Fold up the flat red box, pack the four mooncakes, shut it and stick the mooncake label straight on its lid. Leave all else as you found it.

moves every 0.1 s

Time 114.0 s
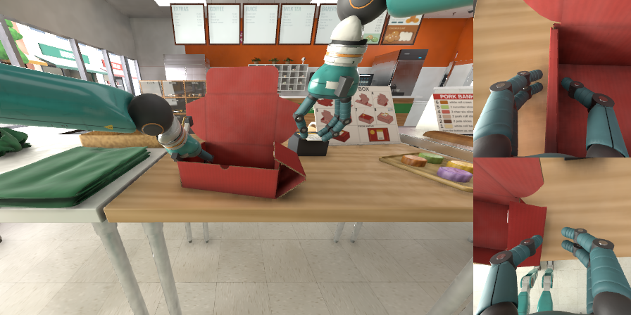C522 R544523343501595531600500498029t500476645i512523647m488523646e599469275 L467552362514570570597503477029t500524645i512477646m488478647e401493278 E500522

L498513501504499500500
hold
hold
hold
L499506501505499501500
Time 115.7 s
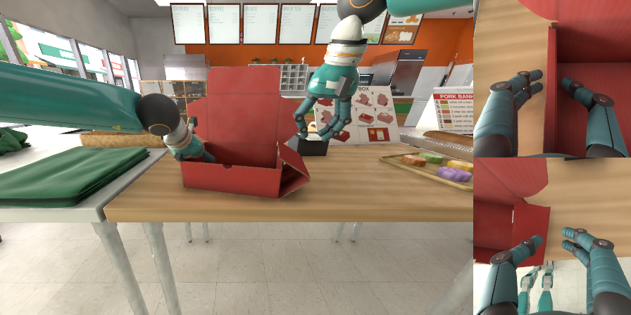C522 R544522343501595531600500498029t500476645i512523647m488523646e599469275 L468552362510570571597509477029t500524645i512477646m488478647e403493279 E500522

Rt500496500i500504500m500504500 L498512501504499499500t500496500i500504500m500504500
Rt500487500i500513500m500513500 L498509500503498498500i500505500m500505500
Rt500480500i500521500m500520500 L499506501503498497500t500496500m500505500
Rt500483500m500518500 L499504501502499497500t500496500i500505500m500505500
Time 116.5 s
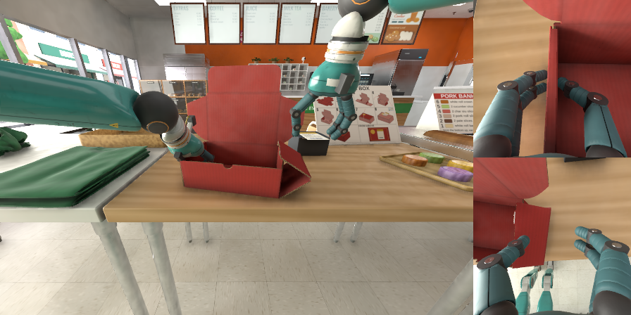C522 R544521343501595531600500498072t500455646i512544647m488544647e600468275 L468551362512570570597505478012t500516645i512487647m488487647e402493278 E500522

Lt500501500i500505500m500505500
Lt500501500i500505500m500505500
Li500501500m500505500
Lt500496499i500502499m500502499
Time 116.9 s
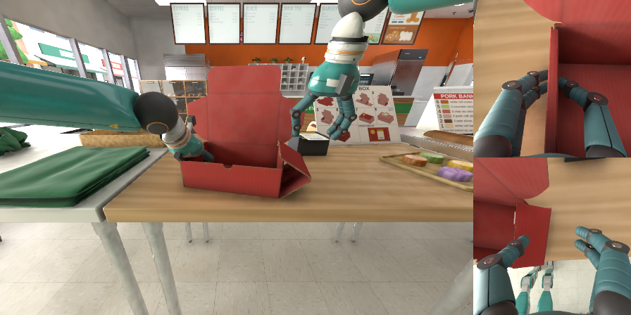C522 R544522343501595531600500498072t500455646i512544647m488544647e600469275 L468551362512570570597506478008t500516646i512490647m488492647e402493278 E500522

L499505499501499500500t500490497i500505497m500505497
R500501503 L499505496501497500500t500486495i500509496m500508496
R500501506501499500500 L498505492501495500500t500487495i500509496m500509496
R500500507502499500500 L498505490501494500500i500510496m500510496
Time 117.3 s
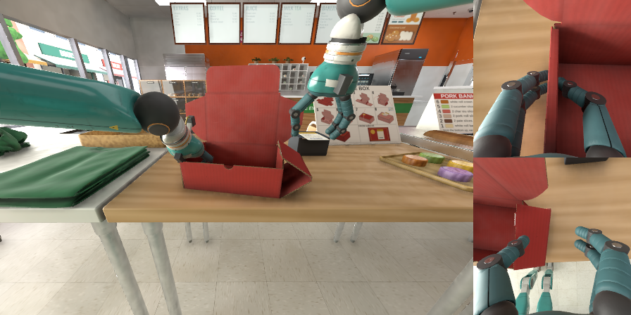C522 R544522345500595532600500499072t500455646i512544647m488544647e599469275 L468551360508570571598506483005t500513645i512491646m488492647e402494278 E500522

R501500507502500500500 L498505490501494500500
R501501507502500500500 L498504490501494500500
R500501507502499500500 L499504490501494500500e500503499
R500500507502499500500 L499504490501494500500
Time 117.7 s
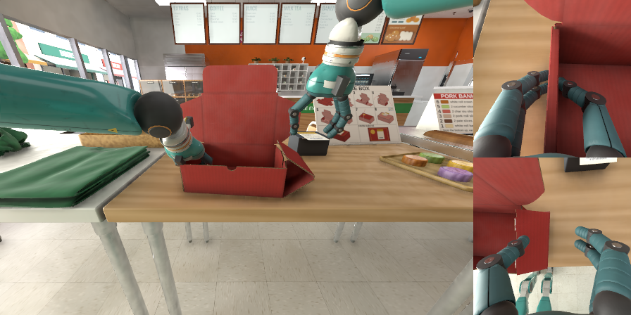C522 R544522348500594535600500500072t500455646i512544647m488544647e599469276 L467551356503570571599505491004t500513645i512491646m488492647e402494278 E500522

R500500507502500500500 L498504490501494500500
R500500507502500500500 L498504490501494500500
R500501506 L499504491501494501500
R500501504 L499504494501496501500
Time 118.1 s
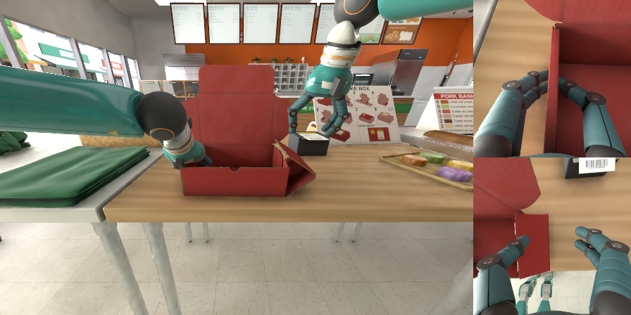C522 R544521350500593537600500500072t500455646i512544647m488544647e598469276 L466551352497570571600506499004t500513645i512491646m488492647e403495278 E500522

hold
L499504498501499500500
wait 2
L500504499
R500500500
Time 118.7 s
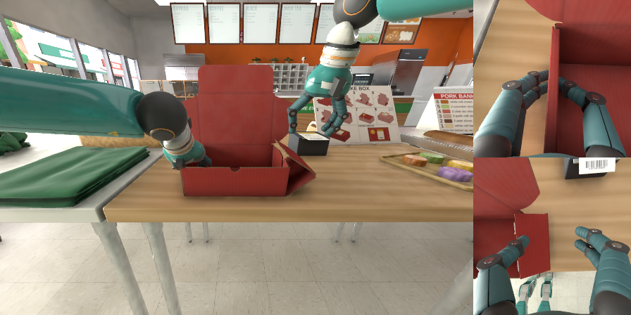C522 R544521351500593537600500500072t500455646i512544647m488544647e598469276 L466551352497570571600505499004t500513645i512491646m488492647e403496278 E500522

R500499500
hold
hold
hold
R501504501502500511500
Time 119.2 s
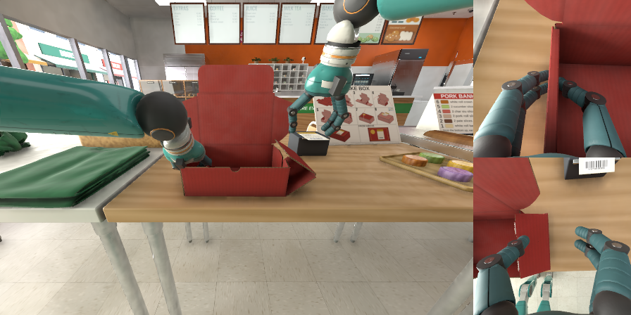C522 R544521350500593537600500500072t500455646i512544647m488544647e598469276 L466551352497570571600505499004t500513645i512491646m488492647e403496278 E500522

R501507502503501522500
R502509501503502526500
R501509502504502526500
R501510502504502526500
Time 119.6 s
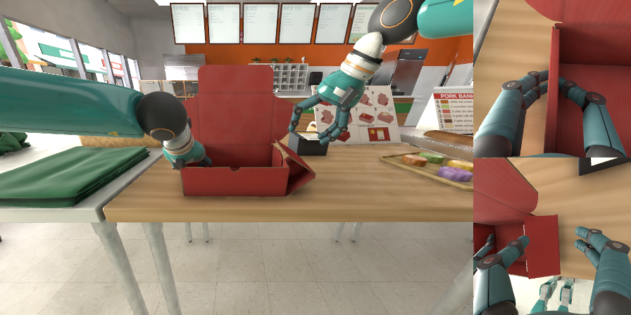C522 R544524351469585542594534499072t500455646i512544647m488544647e608477268 L466551352497570571600505499004t500513645i512491646m488492647e403496277 E500522

R500512502503501526500
R500518502503501526500
R500525502502502526500
R498528503502502525500 Lt500488495i500508497
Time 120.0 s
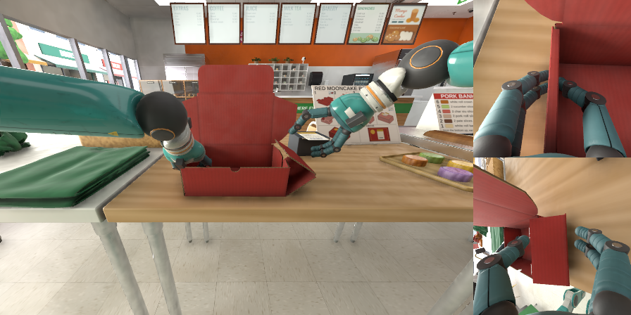C522 R543532352440566546574567500072t500455646i512544647m488544647e614491260 L466551352497570571600505499004t500513645i512491646m488492647e403496278 E500522

R495525503502502523500
R488516502501502518500
R479506501501501510500
R475496500500500498500
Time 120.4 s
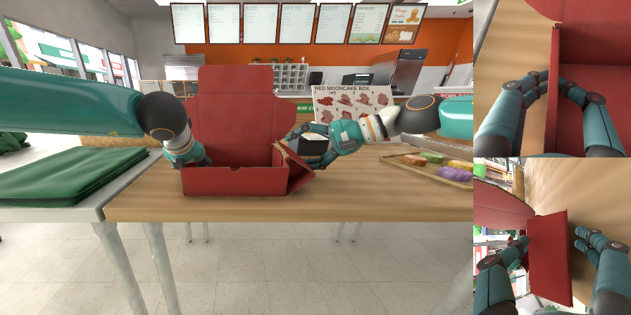C522 R537538353426547548554584500072t500455646i512544647m488544647e611505256 L466551352497570571600505499005t500513645i512491646m488492647e403496278 E500522

R475491500500499488500e497470518
R476491500500499482500
R475495499499500479500m500499500
R475500499499500479500
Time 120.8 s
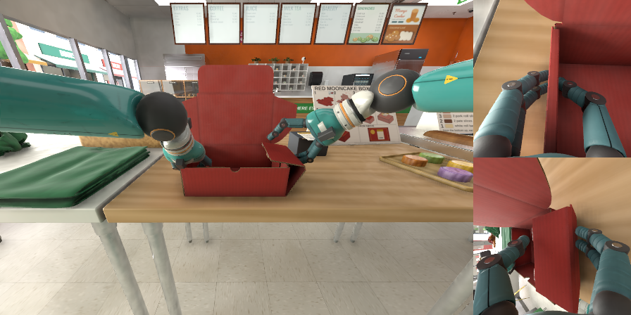C522 R527536353439563548572569500073t500455646i512544647m488545646e608491266 L466552352497570571600505499005t500513645i512491646m488492647e403496277 E500522

R477503500499500482500
R485503500500500490500m500498500
R494501500500500496500
R500501500m500497500
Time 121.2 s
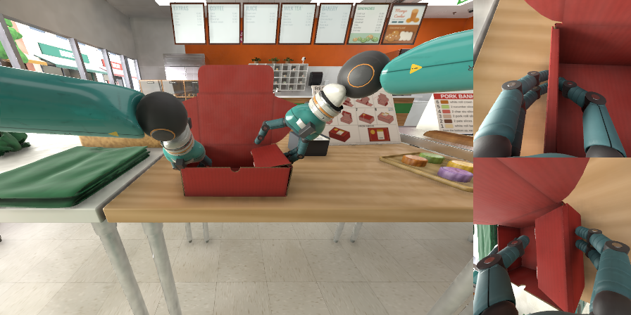C522 R521536353451573548583555500073t500455646i512544647m488546646e602486272 L466552352497570571600505499004t500513645i512491646m488492647e403496277 E500522

hold
R500500501500500501500
R500501501500500499500t500504500i500496500m500499501
R500506500500500488500t500510500i500495500m500499500
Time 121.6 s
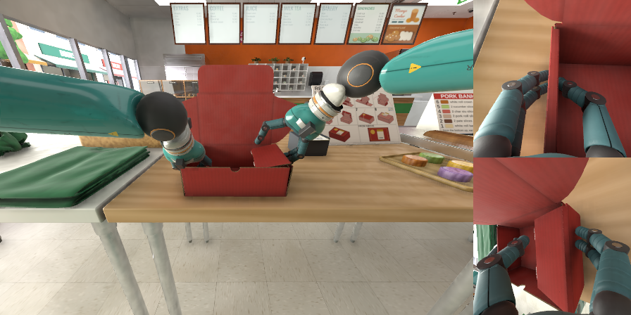C522 R521536353452574548584555500072t500455646i512543647m488545646e602486272 L466552352497570571600505499004t500513645i512491646m488492647e403496278 E500522

R500511500501500477500t500504500i500495500
R497511500504501473500t500505500i500495500m500500499
R496510499507502472500t500501500i500499500m500499500
R496509499509502473500t500505499i500497500m500496500
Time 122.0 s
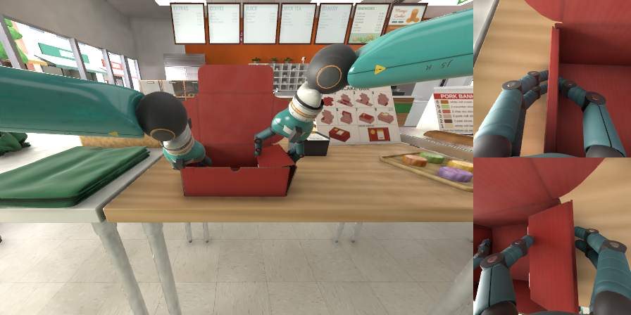C522 R521541353482583553598521500063t500462646i512539647m488545646e592482278 L466552352497570571600505499004t500513645i512491646m488492647e403496277 E500522

R496509499510501473500t500505499i500496499m500495500
R498512499510500473500t500504499i500497499
R499512499510500474500t500506500i500495500m500495500
R499506500507500484500i500495500m500496500
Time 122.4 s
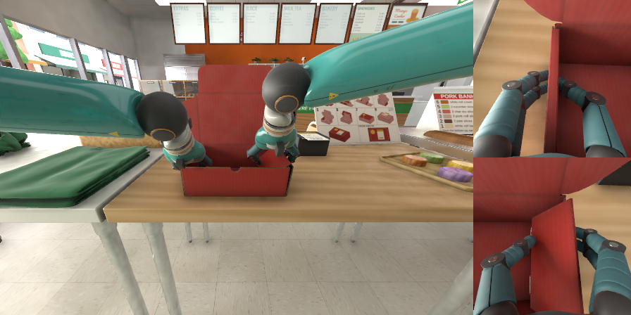C522 R521544353514574565598482499055t500466645i512536646m488540646e579482284 L466552352497570571600505499004t500513645i512491646m488492647e403496277 E500522

Rt500505500m500496500
R501500500500500499500t500505500i500494500m500495500
hold
Rt500503500
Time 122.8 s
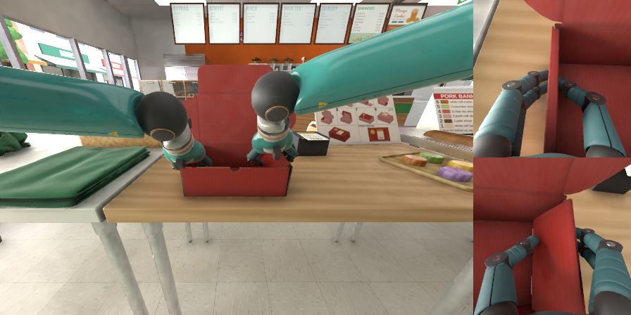C522 R521544353518572567597477499046t500471645i512533647m488535646e577482285 L466552352497570571600505499004t500513645i512491646m488492647e403496277 E500522

hold
R500501500500500501500t500503499i500494499m500498500
R502503500499500503500t500510498i500489498m500493499
R505506500498500506500t500511497i500489498m500492499
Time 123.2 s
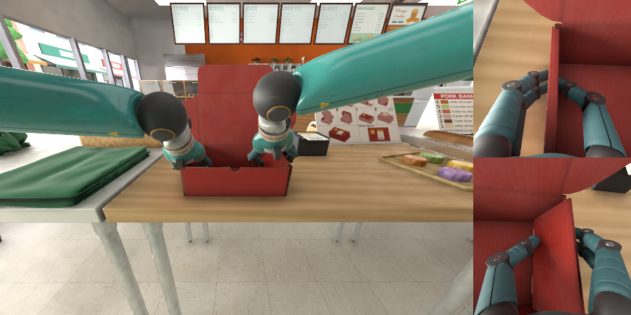C522 R521545353516573567598479499041t500473645i512531646m488532646e578482284 L466552352497570571600505499004t500513645i512491646m488492647e403496277 E500522

R507508500497500507500t500511498i500488498m500492499
R507508500497500508500t500509498i500488498m500492499
R506506501498500508500t500509498i500490498m500492499
R507506500498501508500t500506499i500493499
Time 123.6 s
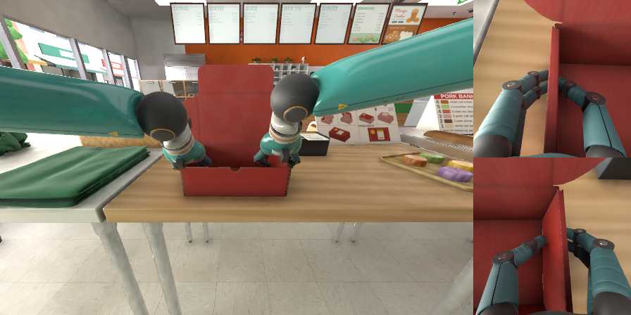C522 R524548353508576564600490499020t500484643i512519645m488522645e584484282 L466552352497570571600505499004t500513645i512491646m488492647e403496277 E500522

R507507500498501507500t500506499m500496499
R507506500498500507500t500505499i500496500m500496500
R505504500t500507498i500495499m500495499
R503501501t500509497i500494499m500494499
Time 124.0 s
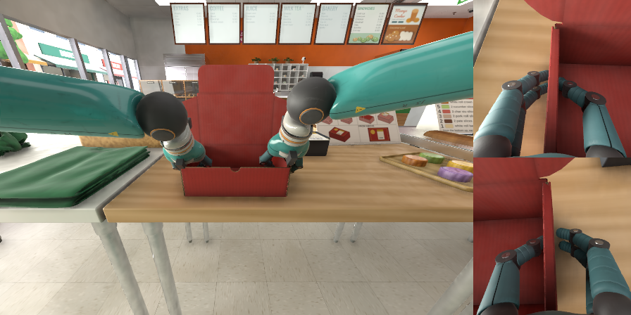C522 R526550352500578562600500499011t500487643i512513644m488517644e588485280 L466552352497570571600505499004t500513645i512491646m488492647e403496278 E500522

Rt500511495i500493498m500494498
Rm500495498
R500500500500500500500t500514494i500491497m500493498 L500500500500500500500
Rt500514494i500490497m500493498
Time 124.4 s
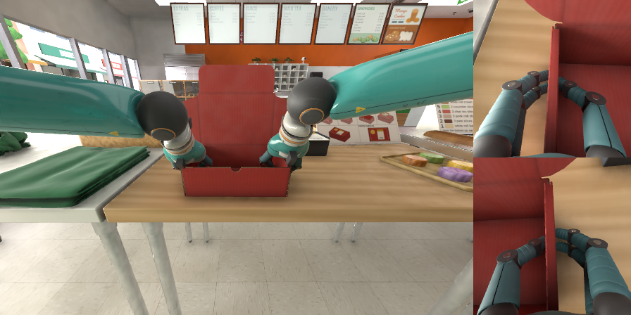C522 R526550352500578562600500499005t500490642i512511644m488512643e588485280 L467551352497571570600505499004t500513645i512491646m488492647e403495278 E500522

Rt500514494i500489496
Rt500515493i500487495m500491497
Rt500516493i500486495
Rt500515493i500487495
R502501500t500511496i500490497m500495499 L499502500
